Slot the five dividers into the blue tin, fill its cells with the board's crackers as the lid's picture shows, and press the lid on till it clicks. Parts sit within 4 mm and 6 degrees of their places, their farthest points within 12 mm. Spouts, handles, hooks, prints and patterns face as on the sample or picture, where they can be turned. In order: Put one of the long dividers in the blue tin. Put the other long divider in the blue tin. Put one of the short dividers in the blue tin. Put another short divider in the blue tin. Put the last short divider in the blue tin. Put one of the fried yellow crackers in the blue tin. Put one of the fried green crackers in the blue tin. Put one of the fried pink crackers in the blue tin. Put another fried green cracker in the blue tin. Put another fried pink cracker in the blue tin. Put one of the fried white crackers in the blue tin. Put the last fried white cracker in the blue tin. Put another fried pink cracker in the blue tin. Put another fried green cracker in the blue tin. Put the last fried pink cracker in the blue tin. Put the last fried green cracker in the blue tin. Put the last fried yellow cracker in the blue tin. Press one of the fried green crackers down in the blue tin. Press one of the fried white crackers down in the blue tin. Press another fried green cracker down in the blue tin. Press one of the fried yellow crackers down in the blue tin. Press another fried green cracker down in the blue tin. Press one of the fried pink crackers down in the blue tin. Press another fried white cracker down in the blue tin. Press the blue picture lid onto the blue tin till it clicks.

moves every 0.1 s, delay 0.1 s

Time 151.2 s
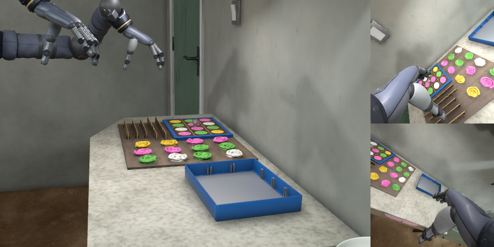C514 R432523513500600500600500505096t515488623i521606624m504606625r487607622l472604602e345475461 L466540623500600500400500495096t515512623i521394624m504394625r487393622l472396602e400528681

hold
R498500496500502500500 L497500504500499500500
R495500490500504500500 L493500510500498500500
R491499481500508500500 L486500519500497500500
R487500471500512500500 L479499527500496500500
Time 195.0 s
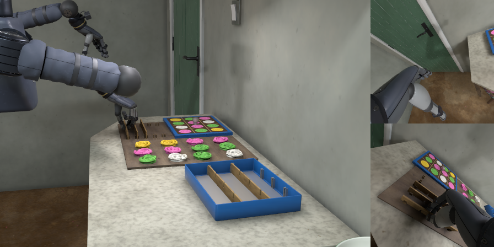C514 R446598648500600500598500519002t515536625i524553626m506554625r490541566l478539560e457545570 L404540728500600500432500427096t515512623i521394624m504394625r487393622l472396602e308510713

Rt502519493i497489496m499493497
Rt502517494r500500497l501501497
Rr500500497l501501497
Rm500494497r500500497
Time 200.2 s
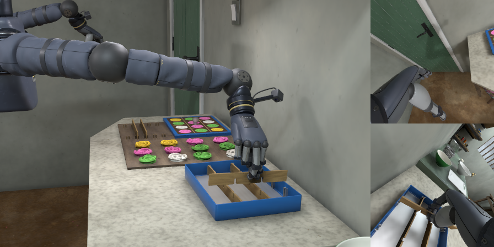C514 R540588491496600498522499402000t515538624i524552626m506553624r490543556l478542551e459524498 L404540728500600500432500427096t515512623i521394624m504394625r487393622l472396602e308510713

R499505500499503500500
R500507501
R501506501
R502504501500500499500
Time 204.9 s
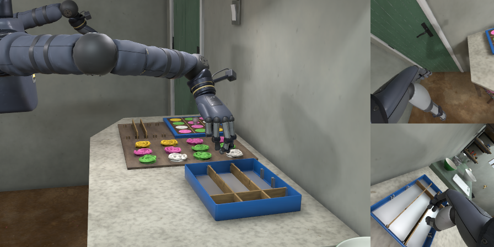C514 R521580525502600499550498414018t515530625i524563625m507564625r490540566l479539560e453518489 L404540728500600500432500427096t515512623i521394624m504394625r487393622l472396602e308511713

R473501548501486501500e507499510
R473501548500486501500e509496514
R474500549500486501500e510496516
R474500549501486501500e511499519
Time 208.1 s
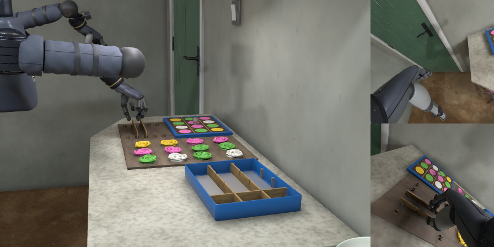C514 R453591649500600500598500520018t515530625i524563625m507564625r490540566l479539560e460536569 L404540728500600500432500427096t515512623i521394624m504394625r487393622l472396602e308510713

R501517501e496522498
R500513500e496517499
R500507500
Rt500506500i500496500m500497501
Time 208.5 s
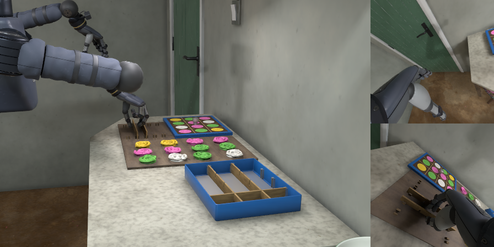C514 R454597649501600501598499520017t515530625i524563625m506562624r490540566l479539560e459543568 L404540728500600500432500427096t515512623i521394624m504394625r487393622l472396602e308510713

hold
Rt500506499i500496500m500498501
Rt500506499i500496500m500497501
Rt500505500i500496500
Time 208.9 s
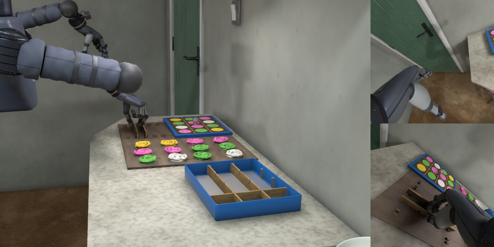C514 R454597649502600501598498520007t515536624i524559625m506558624r490540566l479539560e459542569 L404540728500600500432500427096t515512623i521394624m504394625r487393622l472396602e308510713

Ri500496500m500497501
Rt500498500i500495500m500496500
Ri500495500m500495500
Ri499500500m500495500
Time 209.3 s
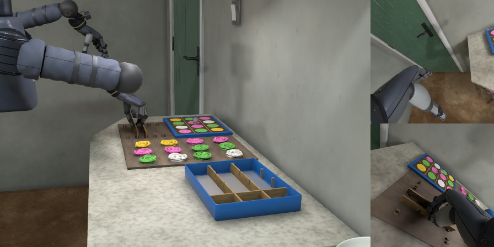C514 R454598649501600500598499520002t515537625i524554626m506555625r490540566l479539560e459543568 L404540728500600500432500427096t515512623i521394624m504394625r487393622l472396602e308510713

Rt501507498i499499499m500499499
Rt502514496i499497498m500498498r500500498l500501498
Rt502520494i498492497m499495496r500500497l501500497
Ri498491497m499493496
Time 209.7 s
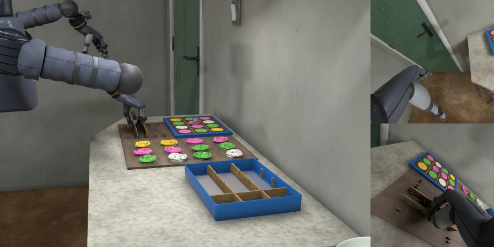C514 R454598649500600500598500520000t515539624i524554625m507554625r490540565l479539559e459543568 L404540728500600500432500427096t515512623i521394624m504394625r487393622l472396602e308510713

Rt501516494m499492496r500500497l501500497
Ri498490496r500500497
Rl500500498
Rr500500497l500500498
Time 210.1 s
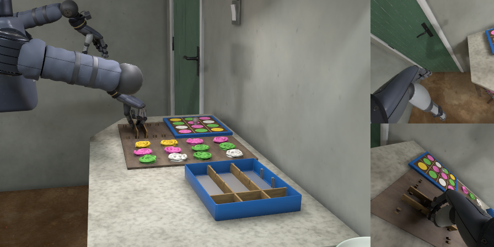C514 R454598649500600500598500520000t515540624i524554625m506554625r490540561l479539555e459543568 L404540728500600500432500427096t515512623i521394624m504394625r487393622l472396602e308510713

hold
R500497500r500501497l500501498
R500490500
R500480499
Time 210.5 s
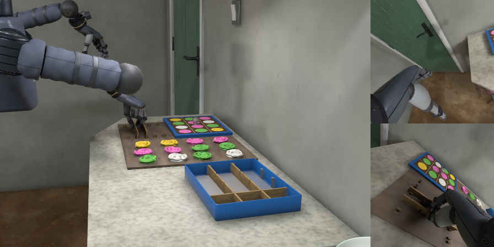C514 R454597649500600500598500520000t515540624i524553625m506554625r491540558l479540553e459542568 L404540728500600500432500427096t515512623i521394624m504394625r487393622l472396602e308510713

R502469496500501500500r499501498l500501499
R506463489499503500500
R514465476499507500500e511482482
R521473464500511500500r500502499l500501499e514473474
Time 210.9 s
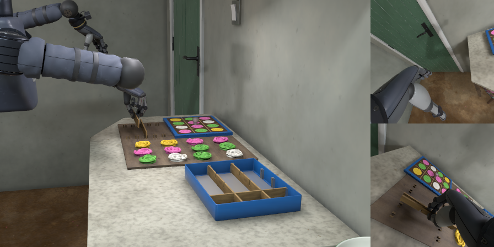C514 R456584646500600500599500516000t515540624i524553625m506554625r490541557l478541552e462536565 L404540728500600500432500427096t515512623i521394624m504394625r487393622l472396602e308510713

R525483456500514500500e515467466
R527491453499515500500e512473464
R527497452499515501500e509476463
R527499453499515501500e506476461
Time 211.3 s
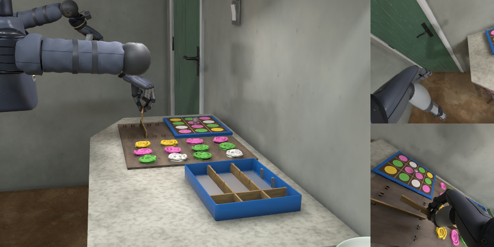C514 R467577627500600500600500496000t515540624i524553625m506554625r490543556l478542551e467524549 L404540728500600500432500427096t515512623i521394624m504394625r487393622l472396602e308510713

R528499453499514500500e503478464
R528500452499514500500e502487462 Le500501500
R528500452499515500500e500497461
R527500453499515500500e498497464
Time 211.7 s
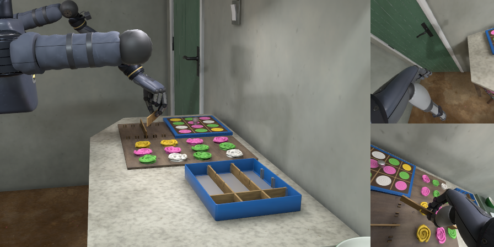C514 R479577606500600499597500474000t515540624i524553625m506554625r490543556l478542551e468518532 L404540728500600500432500427096t515512623i521394624m504394625r487393622l472396602e308510713

R527501452499515500500
R528499453499515500500
R527499453499515501500
R527500453499514501500e492499468
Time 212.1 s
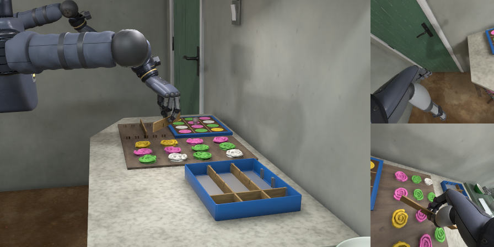C514 R491577585499600498588500453000t515540624i524553625m506554625r490543556l478542551e466518516 L404540728500600500432500427096t515512623i521394624m504394625r487393622l472396602e308511713

R527500453499514500500e491499469
R528500453499515500500e491498474
R527500453499515500500
R527500453499515500500
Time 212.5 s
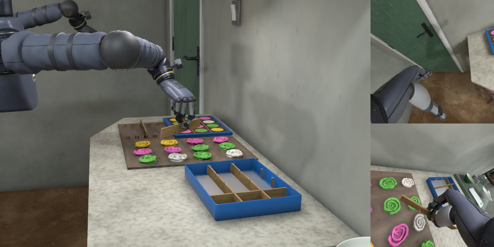C514 R502577565497600498576501435000t515540624i524553625m506554625r490543556l478542551e462517504 L404540728500600500432500427096t515512623i521394624m504394625r487393622l472396602e308511713

R528500452499515500500
R528499452499514500500
R527499453500514500500e492499485
R527500453500515500500e494498489
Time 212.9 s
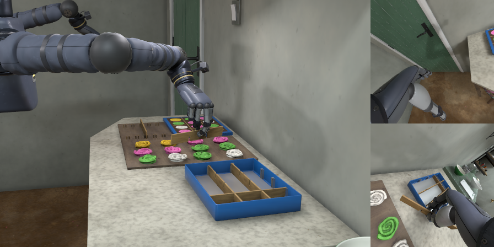C514 R514577544496600498560500420000t515540624i524553625m506554625r490543556l478542551e458518497 L404540728500600500432500427096t515512623i521394624m504394625r487393622l472396602e308511713

R528501453499515500500e497499495
R527503453499514500500 Le500500500
R527506453499514500500
R525509456499514500500
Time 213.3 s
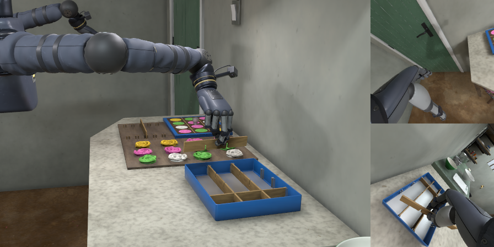C514 R526578523495600498541500409000t515540624i524553625m506554625r490543556l478542551e457518495 L404540728500600500432500427096t515512623i521394624m504394625r487393622l472396602e308510713

R521514463500512500500
R516516473500509499500
R510516485t502515494i497490495
R504513493499502500500
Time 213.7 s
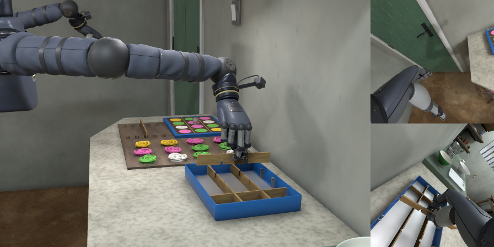C514 R535584509495600499526500403000t515540624i524553625m506554625r490543556l478542551e459522498 L404540728500600500432500427096t515512623i521394624m504394625r487393622l472396602e308510713

R501507498
hold
R500500501500500499500
hold
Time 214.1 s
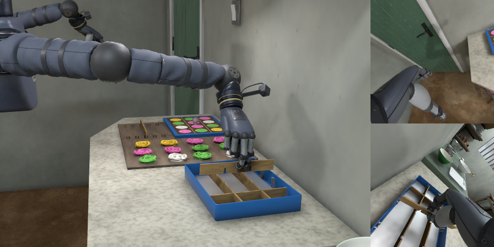C514 R535587508494600498525500403000t514539624i523553625m506554625r490543556l478542551e459523499 L404540728500600500432500427096t515512623i521394624m504394625r487393622l472396602e308510713

hold
R500501500499501500500
R500502500499502501500
R499503500499503501500
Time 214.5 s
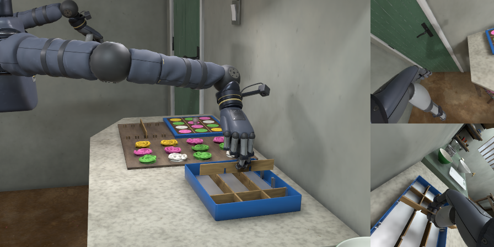C514 R535587508495600498523499403000t514539624i523553625m506554625r490543556l478542551e460524500 L404540728500600500432500427096t515512623i521394624m504394625r487393622l472396602e308510713

R499504500499503500500
R500506500499503500500
R501507500
R502506501
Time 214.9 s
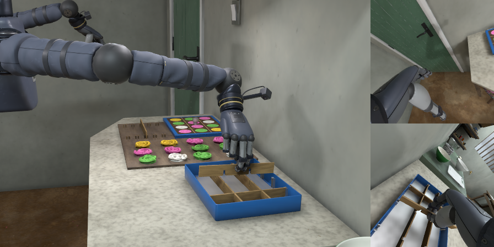C514 R535589508494600497519498402000t514539624i523553625m506554625r490543556l478542551e461525502 L404540728500600500432500427096t515512623i521394624m504394625r487393622l472396602e308510713

R502504501500500499500
R501503500500500497500
R499504500501500497500
R498505500501500497500
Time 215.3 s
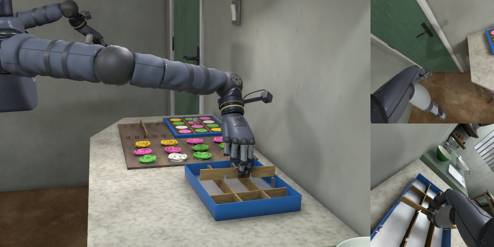C514 R536591508497600497519498402000t514539624i523553625m506554625r490543556l478542551e460526501 L404540728500600500432500427096t515512623i521394624m504394625r487393622l472396602e308510713

R499506500
R499506499
R499506500
hold
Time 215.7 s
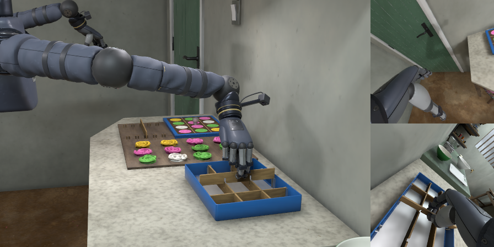C514 R535594508499600498519498402000t514539624i523553625m506554625r490543556l478542551e460527500 L404540728500600500432500427096t515512623i521394624m504394625r487393622l472396602e308510713

R500501500
Ri498491497
hold
hold
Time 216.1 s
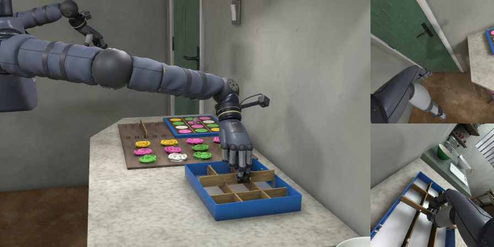C514 R535594508499600498519498402000t514539624i523553625m506554625r490543556l478542551e460527500 L404540728500600500432500427096t515512623i521394624m504394625r487393622l472396602e308510713

R500495500
R500491500
R500489500
R500490500500500501500
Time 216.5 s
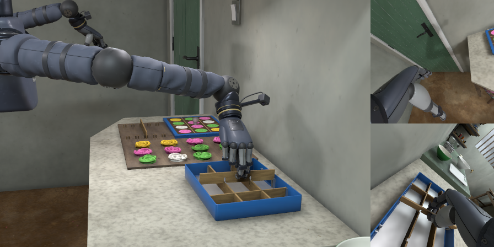C514 R535592508498600498519498402000t514539624i523553625m506554625r490543556l478542551e460526500 L404540728500600500432500427096t515512623i521394624m504394625r487393622l472396602e308510713

R500492500500500503500
R500495500499500504500
R501496500499500504500
R501496500499500504500
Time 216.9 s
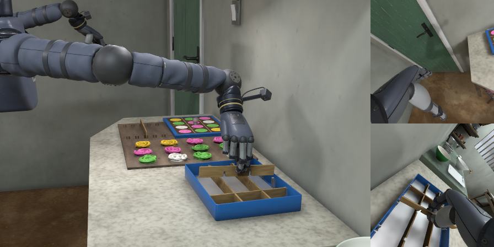C514 R535589508494600497519498402000t514539624i523553625m506554625r490543556l478542551e461525502 L404540728500600500432500427096t515512623i521394624m504394625r487393622l472396602e308510713

R500496500499500504500
R500497499499500504500
R500498500
R500499500
